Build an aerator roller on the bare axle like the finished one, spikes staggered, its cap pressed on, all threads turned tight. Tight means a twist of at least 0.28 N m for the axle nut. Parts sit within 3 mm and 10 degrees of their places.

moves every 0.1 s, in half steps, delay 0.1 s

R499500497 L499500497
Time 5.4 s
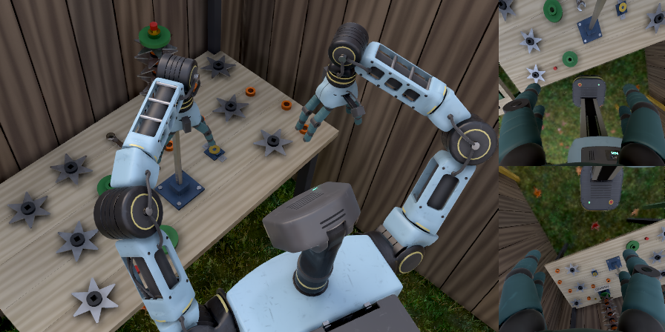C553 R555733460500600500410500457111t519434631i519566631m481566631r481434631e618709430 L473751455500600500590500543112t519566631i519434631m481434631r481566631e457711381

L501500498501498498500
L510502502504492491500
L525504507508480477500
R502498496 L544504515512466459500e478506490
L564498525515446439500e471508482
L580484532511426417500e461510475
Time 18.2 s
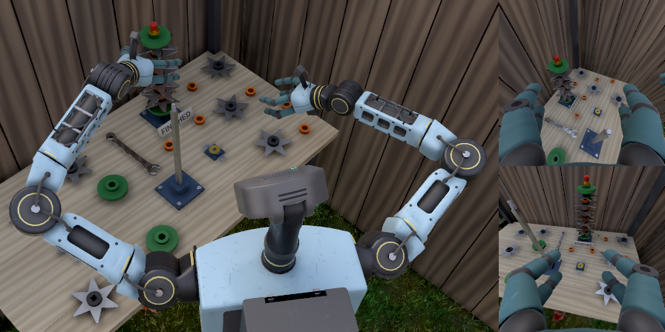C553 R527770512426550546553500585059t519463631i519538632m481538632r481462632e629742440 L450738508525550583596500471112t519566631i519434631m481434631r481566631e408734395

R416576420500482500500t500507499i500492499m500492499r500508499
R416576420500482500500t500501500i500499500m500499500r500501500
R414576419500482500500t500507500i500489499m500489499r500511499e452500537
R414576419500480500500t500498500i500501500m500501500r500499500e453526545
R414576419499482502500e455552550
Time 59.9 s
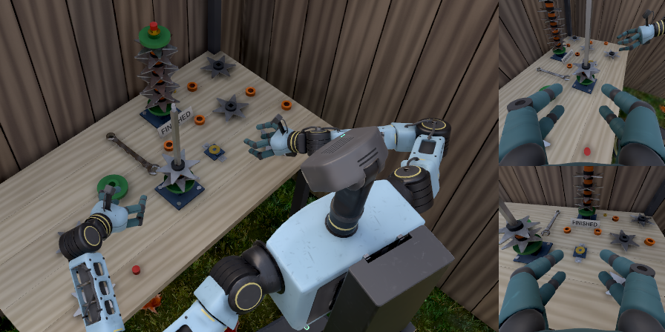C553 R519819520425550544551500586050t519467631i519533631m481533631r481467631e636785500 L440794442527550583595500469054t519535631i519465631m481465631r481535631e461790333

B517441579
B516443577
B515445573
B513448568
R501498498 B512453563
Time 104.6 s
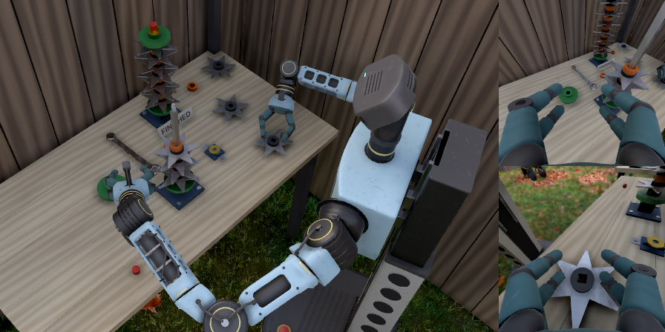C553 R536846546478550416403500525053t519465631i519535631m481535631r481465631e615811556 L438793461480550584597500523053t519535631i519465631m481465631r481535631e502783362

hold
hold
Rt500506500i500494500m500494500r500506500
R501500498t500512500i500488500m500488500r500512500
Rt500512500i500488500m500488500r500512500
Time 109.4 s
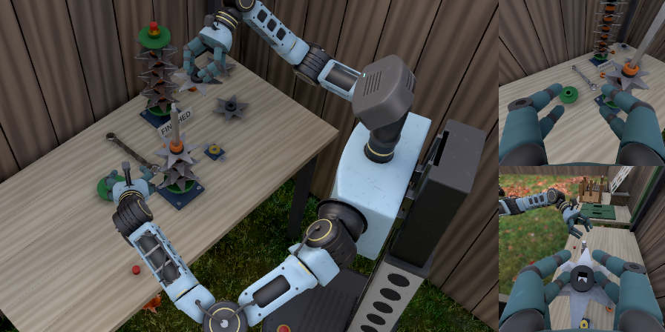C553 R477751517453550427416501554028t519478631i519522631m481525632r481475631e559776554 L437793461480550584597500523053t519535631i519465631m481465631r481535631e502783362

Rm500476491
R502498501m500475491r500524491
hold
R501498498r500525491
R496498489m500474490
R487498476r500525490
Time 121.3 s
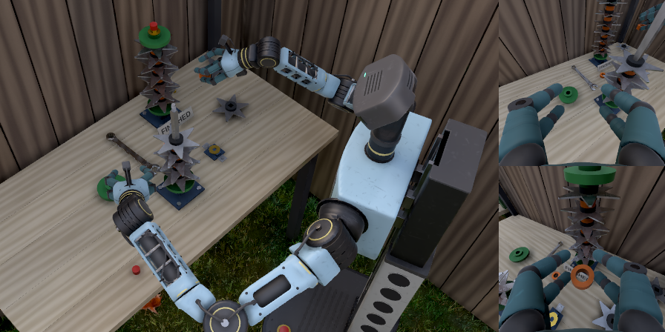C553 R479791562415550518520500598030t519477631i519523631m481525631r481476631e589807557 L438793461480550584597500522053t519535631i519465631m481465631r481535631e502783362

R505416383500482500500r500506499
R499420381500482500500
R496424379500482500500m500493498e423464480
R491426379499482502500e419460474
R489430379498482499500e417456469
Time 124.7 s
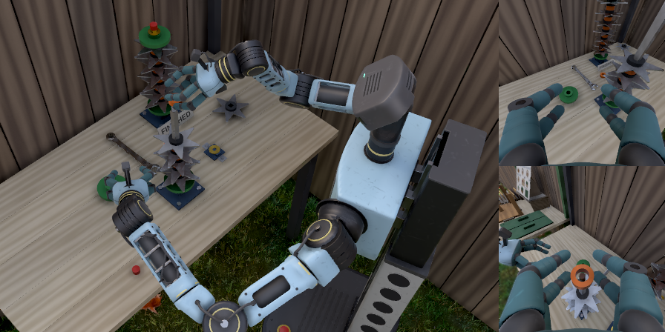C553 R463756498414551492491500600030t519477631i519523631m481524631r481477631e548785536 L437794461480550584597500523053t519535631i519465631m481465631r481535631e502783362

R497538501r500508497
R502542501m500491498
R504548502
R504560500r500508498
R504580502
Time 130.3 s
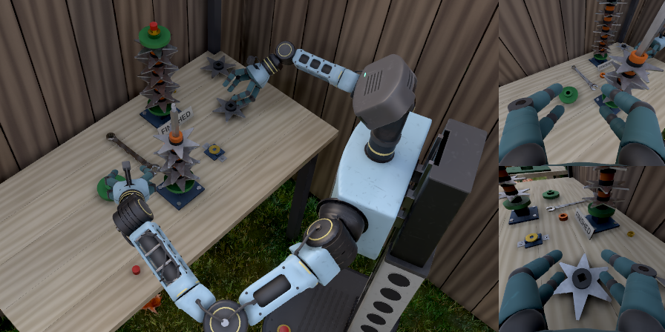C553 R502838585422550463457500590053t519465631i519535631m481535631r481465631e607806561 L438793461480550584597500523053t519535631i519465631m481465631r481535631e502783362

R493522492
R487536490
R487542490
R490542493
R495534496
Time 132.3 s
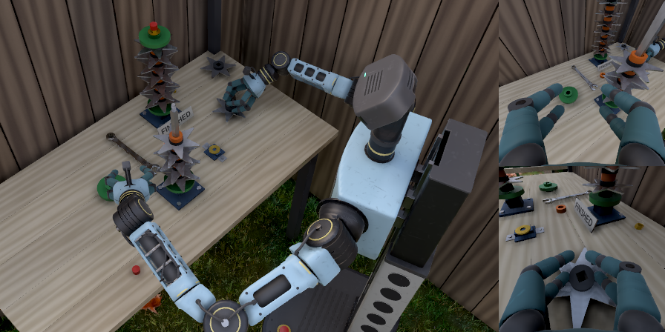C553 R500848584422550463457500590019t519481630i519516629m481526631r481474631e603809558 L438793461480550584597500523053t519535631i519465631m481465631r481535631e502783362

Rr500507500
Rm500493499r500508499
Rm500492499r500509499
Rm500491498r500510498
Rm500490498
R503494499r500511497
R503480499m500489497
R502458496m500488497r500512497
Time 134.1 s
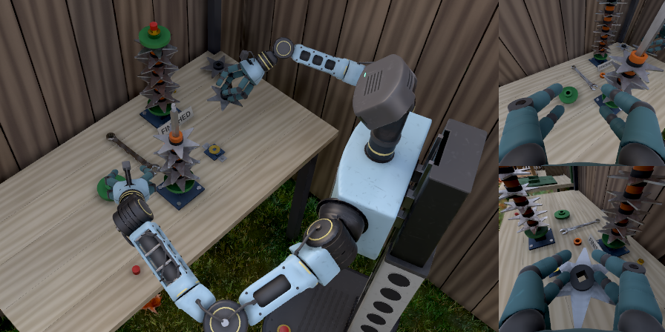C553 R496814565422550464458500591027t519478631i519522631m481526632r481475632e612800565 L438793461480550584597500523053t519535631i519465631m481465631r481535631e502783362

R485396407m500481494r500518494
R485396407
R485396407m500480493r500519494
R483394407500500500500
R483394407m500479493r500520494
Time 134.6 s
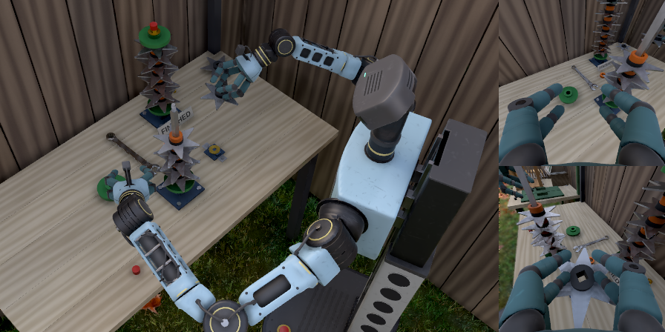C553 R491791544421550464458500591027t519478631i519522631m481525632r481475631e603795568 L438793461480550584597500523053t519535631i519465631m481465631r481535631e502783362

R485396407499502502500
R485396407m500478492r500521493
R485396407
R485394407m500477492r500522493
R484396409500500500500
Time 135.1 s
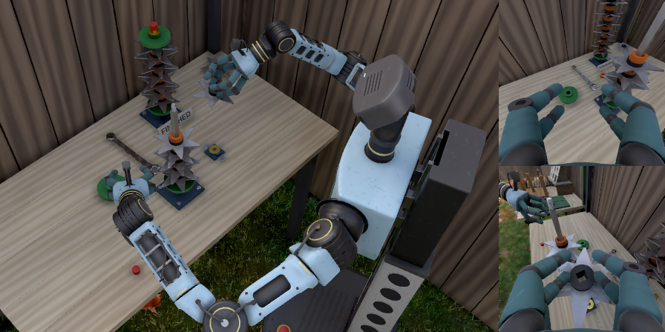C553 R488770524421550465459500591027t519478631i519522631m481525632r481475631e584789566 L438793461480550584597500523053t519535631i519465631m481465631r481535631e502783362

R484402414m500476491r500523492
R488416424r500524492
R493436444m500475491
R499458464
R501476483m500474490r500525491
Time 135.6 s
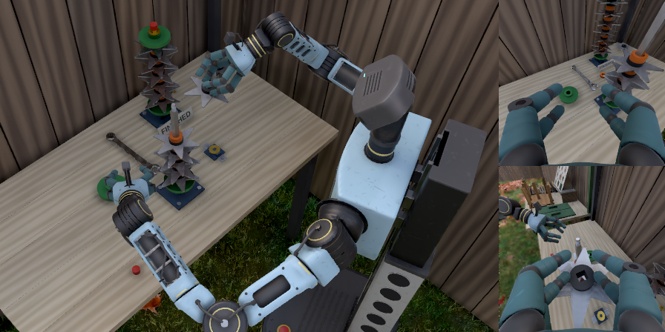C553 R484753509421551465459500591027t519478631i519522631m481525632r481475632e569779562 L437793461480550584597500523053t519535631i519465631m481465631r481535631e502783362

hold
R503496499m500473490r500526491
hold
Rm500472489r500527490
R501498498
R491498496m500471489r500528490
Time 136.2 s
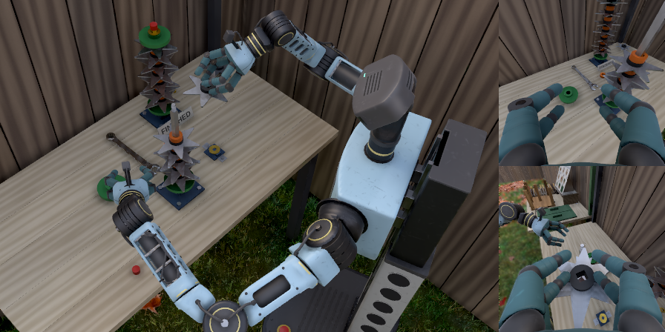C553 R484751507421550465459500591027t519478631i519522631m481525631r481475631e568778561 L438793461480550584597500523053t519535631i519465631m481465631r481535631e502783362

R475498488500502500500m500471488r500528489
R453498478r500529489
R433498469500504500500m500470488
R422500464499504502500r500530489
R418498463m500469487r500530488
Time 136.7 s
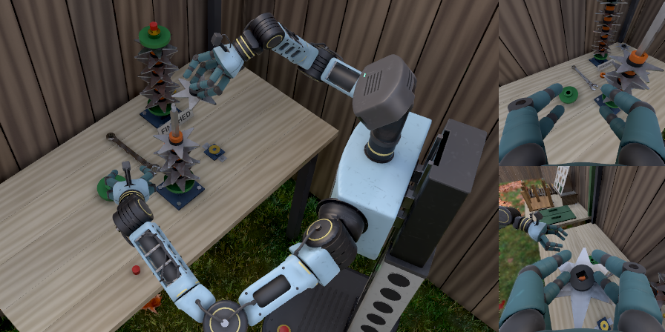C553 R475751504421551466460500592027t519478631i519522631m481525631r481475631e563777558 L438793461480550584597500523053t519535631i519465631m481465631r481535631e502783362

R429502468499504502500r500531488
R445508475m500468487
R468520483r500531487
R485530493m500467486r500532487
R498538499
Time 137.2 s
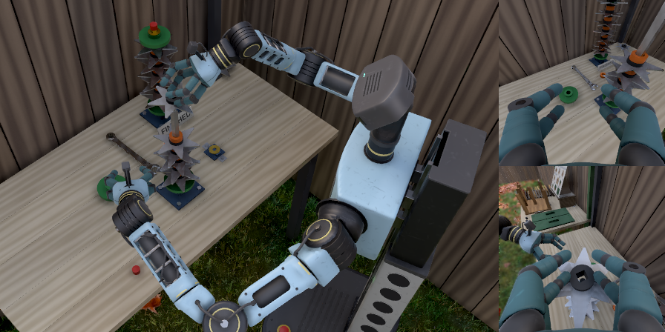C553 R463753498420550467462500592027t519478631i519522631m481525632r481475631e555775550 L437793461480550584597500523053t519535631i519465631m481465631r481535631e502783362

R502542501
R504546502m500466485r500533486e514524508
R504554502
R504576502m500465485r500534486
R504598500t500493500i500507500m500471487r500528488
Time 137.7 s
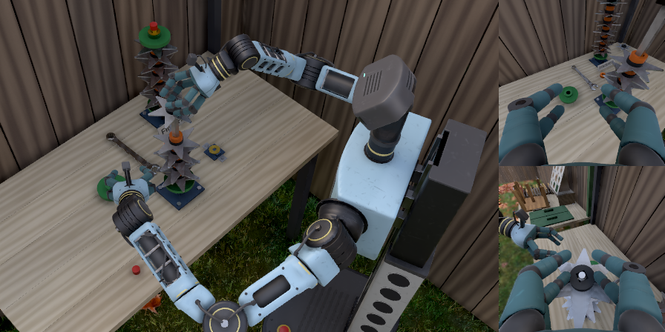C553 R462763498420550467462500593027t519478631i519522631m481525631r481475631e557780551 L438793461480550584597500522053t519535631i519465631m481465631r481535631e502783362

R503600499t500487500i500514500m500478490r500521491
R503588499m500480491r500519492
R504566500m500481491r500517492
R504544500m500483493r500516493
R504524502m500485494r500514494
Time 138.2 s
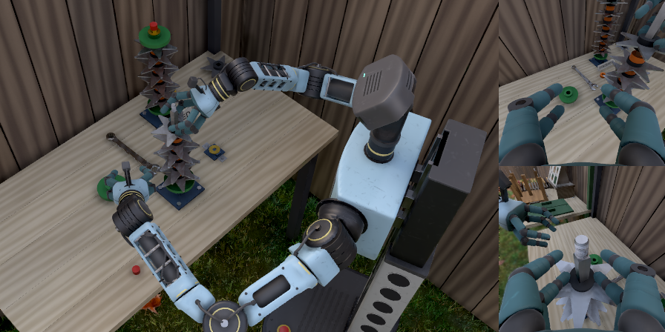C553 R462781498420550467462500593052t519466631i519534631m481525630r481475630e562791552 L437793461480550584597500523053t519535631i519465631m481465631r481535631e502783362

Rm500486495r500512496
Rm500488496r500510497
Rm500490497r500509498
R504498500m500491497r500507498
Rm500493498r500505499
R512496503t500501500i500498500m500492498r500506499
R523492508m500493499r500505499
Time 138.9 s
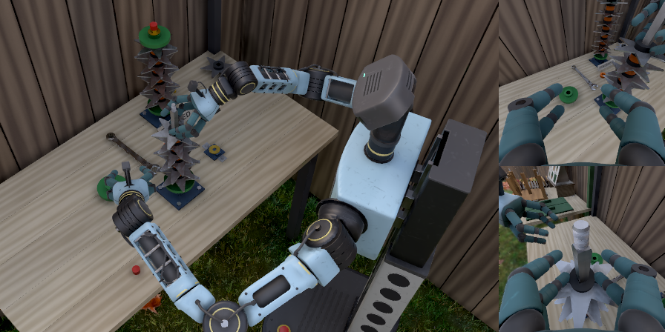C553 R462783498420550467462500593053t519465631i519535631m481526629r481474629e564792552 L437793461480550584597500523053t519535631i519465631m481465631r481535631e502783362

R544488518m500495500r500504500e528496526
R571480528m500496500r500502500
R585486541500504500500m500500501r500498501
R585500554501508498500m500508502r500492502
R575524567501516498500m500510502r500491502
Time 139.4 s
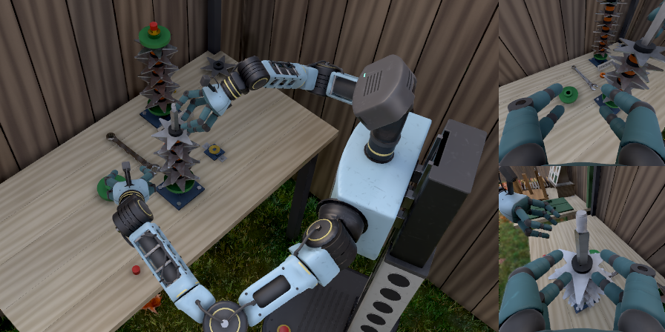C553 R473781503419550468463500593051t519466631i519534631m481523630r481476630e574793559 L438793461480550584597500522053t519535631i519465631m481465631r481535631e502783362

R558552579501524498500m500509501
R545574589500532500500r500496500
R534586595500536500500
R521594593500538500500e577522509
R507600587501540498500r500499500e555526499
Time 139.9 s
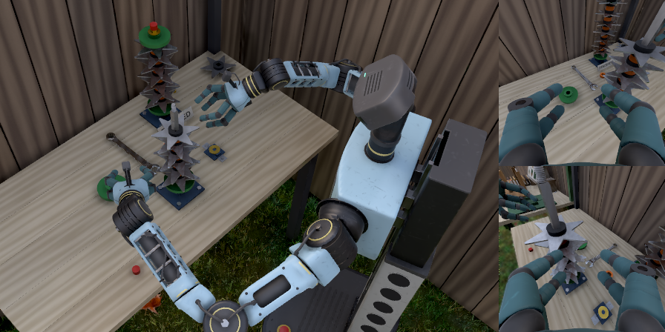C553 R483791518415550482479501598051t519466631i519533631m481532631r481468631e589796564 L438793461480550584597500522053t519535631i519465631m481465631r481535631e502783362

R487606577503544499500e527536484
R466608564503546499500
R447606548502544501500
R430604534500544500500
R416600521500542500500
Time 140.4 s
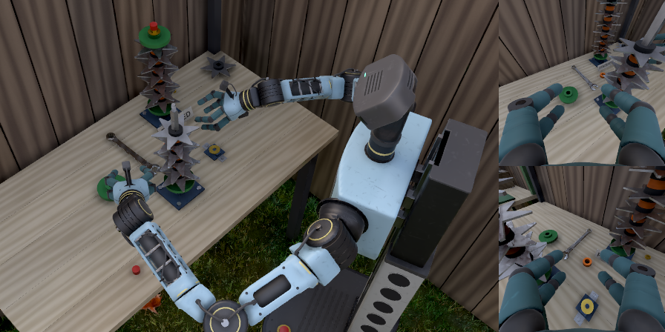C553 R479812535414550508509500600051t519466631i519533631m481533631r481467631e594804561 L438793461480550584597500523053t519535631i519465631m481465631r481535631e502783362

R407596510500540500500
R409592502502536501500e411534415
R414588500502532501500
R432576500502524501500
R451560502
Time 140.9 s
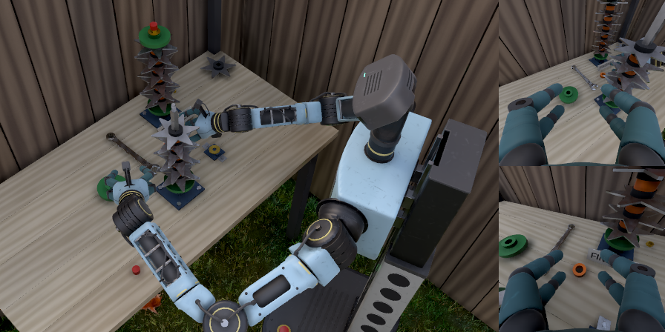C553 R459834539420550532537500593051t519466631i519533631m481533631r481467631e576814542 L437793461480550584597500523053t519535631i519465631m481465631r481535631e502783362

R471540502
R486520502500502500500
hold
hold
hold
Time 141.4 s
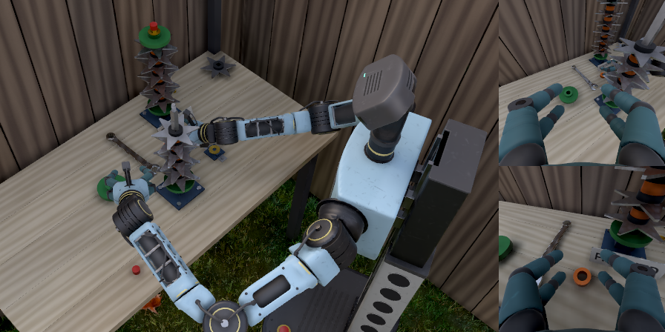C553 R454841539421550536541500591051t519466631i519533631m481533631r481467631e572815538 L438793461480550584597500523053t519535631i519465631m481465631r481535631e502783362

R497510503
R491522505
R486536507
R485544509
R490544507
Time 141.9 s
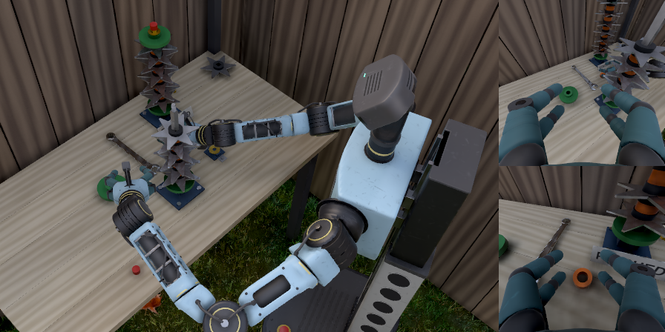C553 R452845540421550536541500591051t519466631i519533631m481533631r481467631e571815536 L438793461480550584597500523053t519535631i519465631m481465631r481535631e502783362

R497536503
hold
hold
R502502501
Rt500506500i500495500m500495500r500505500
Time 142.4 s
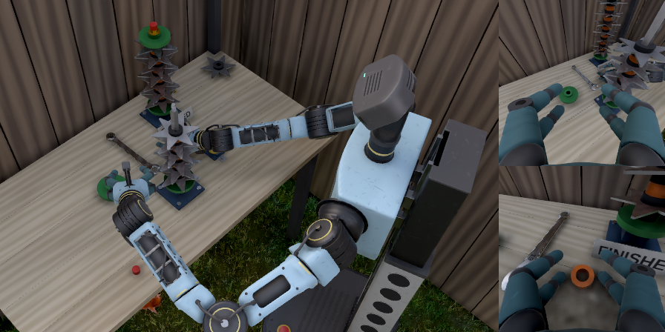C553 R451851541421550536541500591051t519466631i519533631m481533631r481467631e570815534 L438793461480550584597500523053t519535631i519465631m481465631r481535631e502783362

R502500501t500510500
Rt500505500i500495500m500495500r500505500
Rt500505500i500495500m500495500r500505500
Rt500503500i500495500m500495500r500505500
Rt500502500i500496499m500496499r500504499
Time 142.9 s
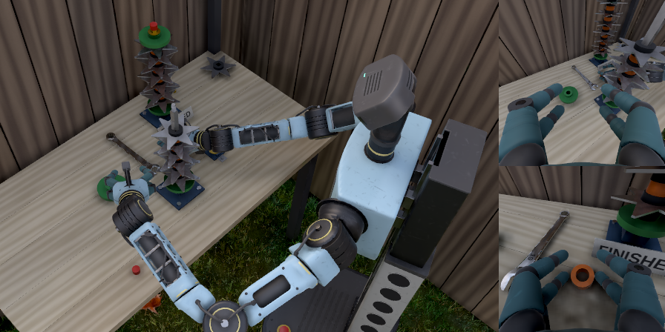C553 R451851541421550536541500591037t519474631i519528631m481527631r481473631e570815534 L438793461480550584597500523053t519535631i519465631m481465631r481535631e502783362

Rt500509498i500485496m500485496r500515496
Rt500504499i500493498m500493498r500507498
Rt500508498i500486496m500485496r500515496
Rt500496502i500505502m500500501r500500501
Rt500495502
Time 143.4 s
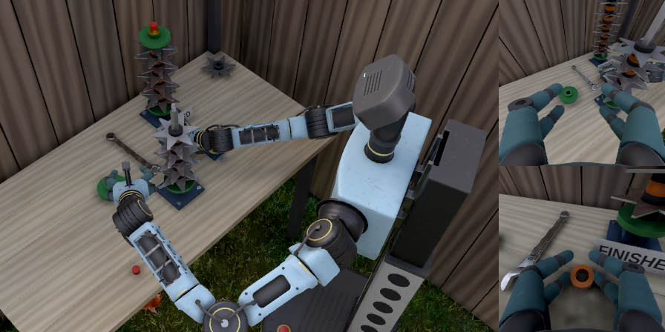C553 R451851541421550536541500591016t519482629i519515628m481523631r481477631e570815534 L438793461480550584597500523053t519535631i519465631m481465631r481535631e502783362

Ri500509503
hold
Rt500499500
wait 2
Rm500498499
Rr500502499
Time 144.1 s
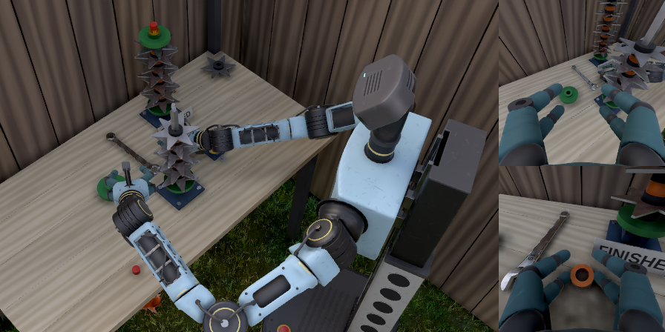C553 R451851541421550536541500591031t519476631i519523631m481525632r481476632e570815534 L438793461480550584597500523053t519535631i519465631m481465631r481535631e502783362

R503500503
Rm500498499
hold
hold
Rm500497500
hold
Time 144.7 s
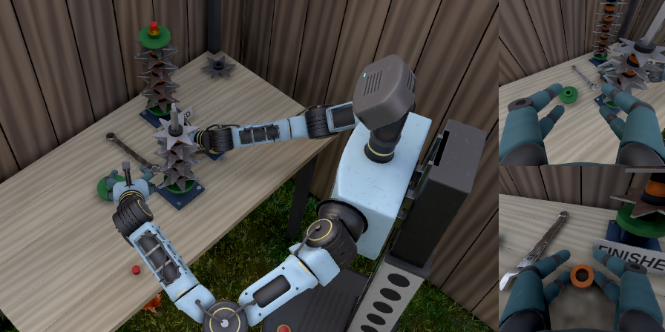C553 R451851541421550536541500591031t519476631i519523631m481524631r481476631e570815534 L438793461480550584597500523053t519535631i519465631m481465631r481535631e502783362

hold
R503484499r500503500e496494509
R504466500e498490514
R509440500r500503499e503488523
R516420499500498500500m500497499r500503499e510488531
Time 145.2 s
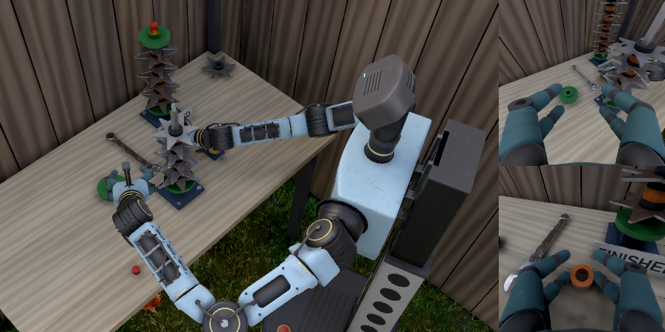C553 R451847541421550536541500591031t519476631i519523631m481524631r481476631e570814536 L437793461480550584597500522053t519535631i519465631m481465631r481535631e502783362

R531404494500494500500e521490540
R548396491500490500500e533490548
R565392488500486500500e545488556
R577390485500482500500e552484559
R583390481500480500500e552480559
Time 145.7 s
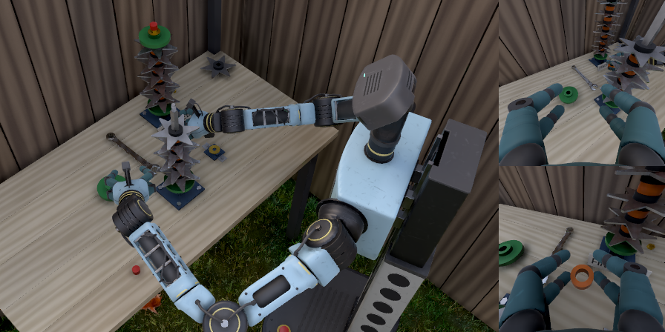C553 R461826539419550530535500594031t519476631i519523631m481524631r481476631e577812546 L438793461480550584597500522053t519535631i519465631m481465631r481535631e502783362

R584388479500480500500e548474555
R579386472500480500500e537470550
R572382467500480500500e522466543
R561380458500478500500e503464532
R548378452500478500500m500496499r500504500e485462524
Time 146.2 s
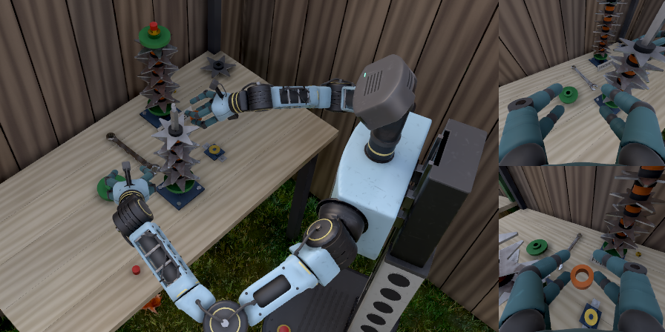C553 R476803532415550518521500598031t519476631i519523631m481524631r481476631e585806556 L438793461480550584597500522053t519535631i519465631m481465631r481535631e502783362

R535378443500478500500e462460511
R521378435500478500500e442458502
R507380426500480500500r500504499e424454489
R496382421500480500500
R488386420500480500500
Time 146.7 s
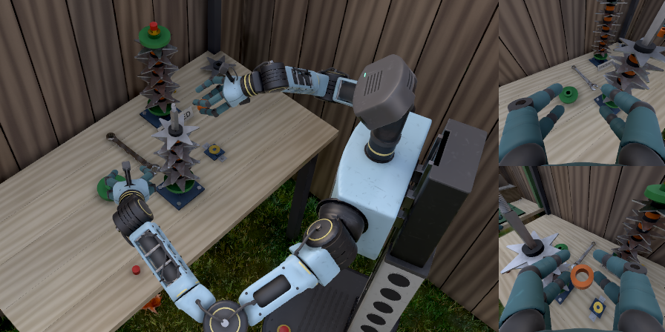C553 R480781521414550507508500600031t519476631i519523631m481524631r481476632e577800557 L438793461480550584597500523053t519535631i519465631m481465631r481535631e502783362

R483388417500480500500
R480392418500480500500
R482398424499482502500
R486420439499486502500
R491442456499490502500
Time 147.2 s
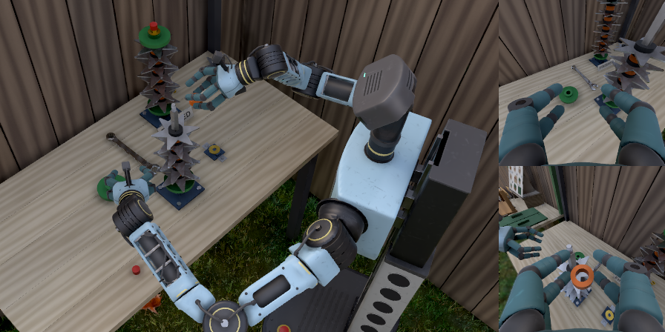C553 R476757503414551494493500600031t519476631i519523631m481524631r481476631e556785547 L437793461480550584597500523053t519535631i519465631m481465631r481535631e502783362

R497466477
R500484491499496502500
hold
Rr500504498
hold
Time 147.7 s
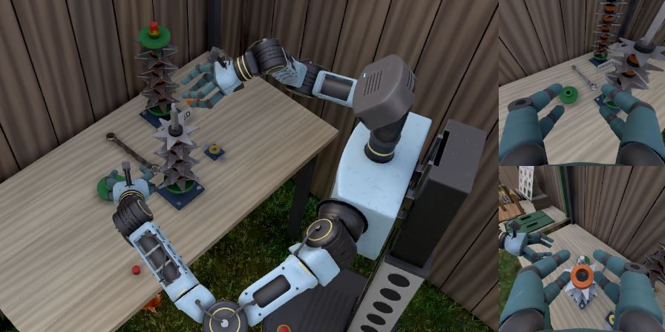C553 R475753499414550492491500600031t519476631i519523631m481524631r481476631e553782545 L438793461480550584597500523053t519535631i519465631m481465631r481535631e502783362

hold
hold
Rm500495499r500503499
R496498500e499492502
R483500499r500503500
R461500498
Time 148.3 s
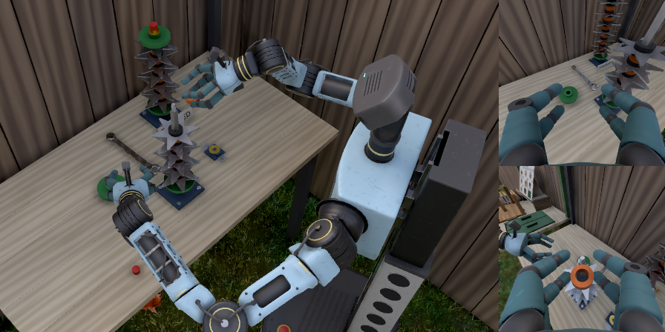C553 R474753499414550492490500600031t519476631i519523631m481524631r481476630e553781546 L438793461480550584597500523053t519535631i519465631m481465631r481535631e502783362

R441502495r500504500
R438508496m500496499
R453516496
R476528500
R491536500
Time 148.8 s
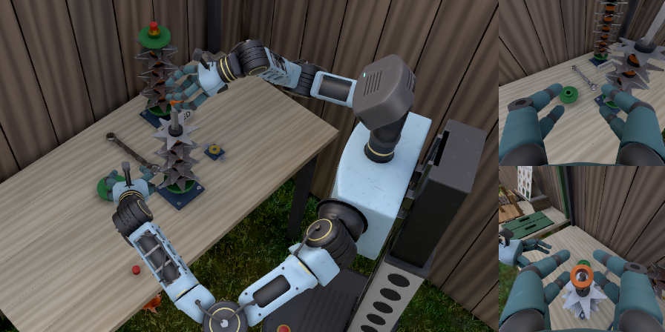C553 R464755498414550492490500600031t519476631i519523631m481523631r481476631e550780542 L437794461480550584597500523053t519535631i519465631m481465631r481535631e502783362

R499540502
R502542501r500505499
R502550501
R504566502e522536510
R504576502
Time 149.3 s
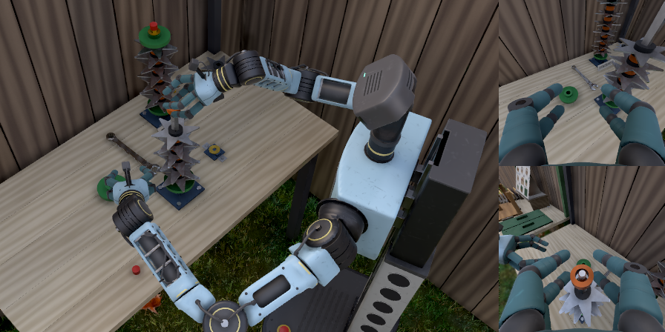C553 R463763498414550492490500600031t519476631i519523631m481523631r481476631e552786543 L438793461480550584597500523053t519535631i519465631m481465631r481535631e502783362

R504580502
R504570502t500491500i500510500m500507500r500494500
R504554500m500509500r500492500
R504536500m500510500r500491500
Rm500506500
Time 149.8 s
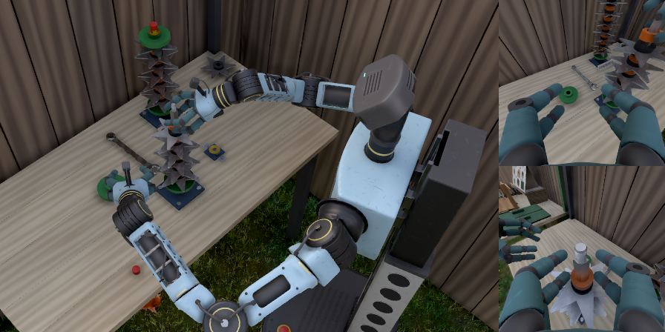C553 R463778499414550492491500600043t519470631i519529631m481527631r481473631e558794544 L438793461480550584597500522053t519535631i519465631m481465631r481535631e502783362

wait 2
R502500501
hold
R504498502t500497500i500502500m500502500r500498500
R516494503
R535490505
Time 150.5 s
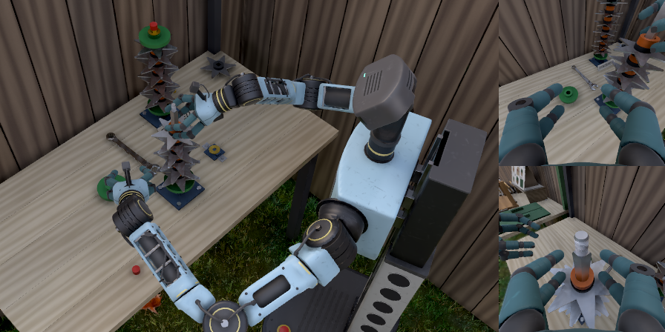C553 R463781498414550492490500600050t519467631i519533631m481533631r481467631e559795544 L437793461480550584597500523053t519535631i519465631m481465631r481535631e502783362

R563484507
R585482512e533504533
R590490530500504500500e546506543
R581502554501508498500
R559520582501512498500
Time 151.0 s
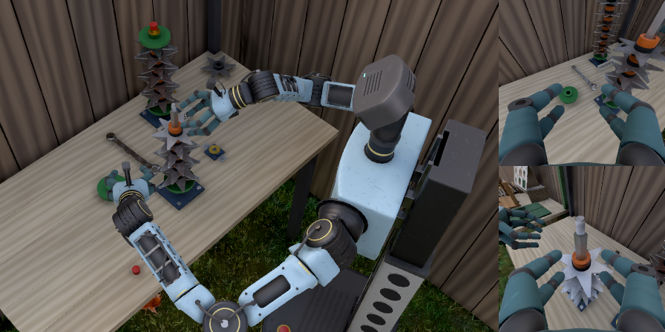C553 R476778501413549492491500600054t519465631i519535631m481535631r481465631e567797551 L438793461480550584597500522053t519535631i519465631m481465631r481535631e502783362

R540536604501516498500
R527548620500518500500
R519554627500520500500
R515556630500520500500e593504538
R515556630501520498500
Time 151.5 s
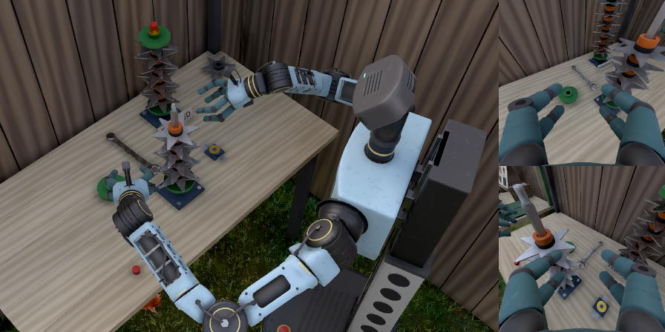C553 R483785521413550501501501600054t519465631i519535631m481535631r481465631e581801559 L438793461480550584597500522053t519535631i519465631m481465631r481535631e502783362

R514556629503520499500
R514556629502520501500
R514556629502520501500
R514556629500520500500
R514556629500522500500e550488510
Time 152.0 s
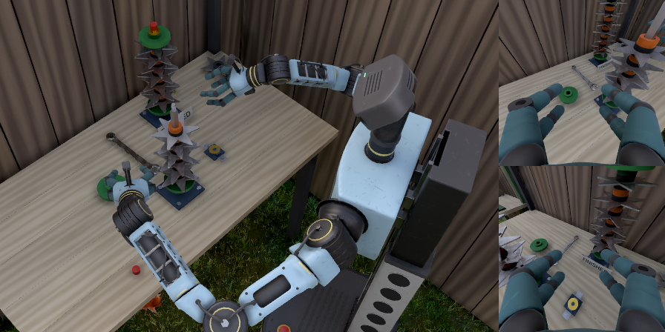C553 R485797548414550513515500599054t519465631i519535631m481535631r481465631e598800564 L438793461480550584597500522053t519535631i519465631m481465631r481535631e502783362

R514556629500522500500
R514554629502522501500
R514554629502520501500
R514556629500520500500
R514556629500520500500
